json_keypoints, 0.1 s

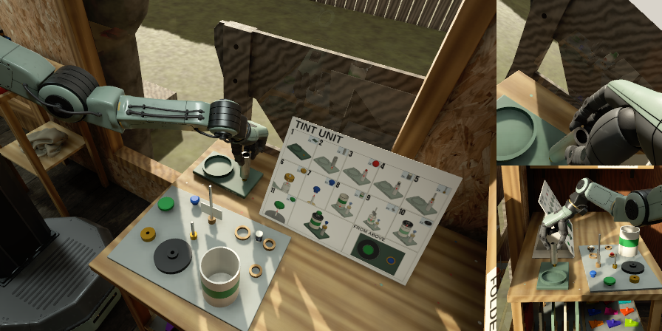R 741 363 113, 0 3 -100, 16 99 3, 20, tips 20 37 148, 31 76 150, 7 76 149, -14 52 67. Camera 1011 -292 770, -26 67 -70, 91 41 5
{"arm": {"points": [740.4, 358.5, 233.1, 737.8, 342.7, 112.5, 744.1, 382.5, 113.9], "thumb": [20.4, 36.6, 148.2], "index": [31.0, 76.2, 149.6], "middle": [7.4, 76.0, 149.4], "ring": [-14.2, 52.1, 67.4]}}

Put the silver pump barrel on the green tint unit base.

{"arm": {"points": [740.8, 354.7, 227.9, 740.0, 347.4, 107.4, 744.0, 372.8, 108.6], "thumb": [21.4, 60.2, 140.3], "index": [29.1, 65.0, 146.3], "middle": [7.1, 64.1, 144.4], "ring": [-14.2, 52.2, 67.4]}}
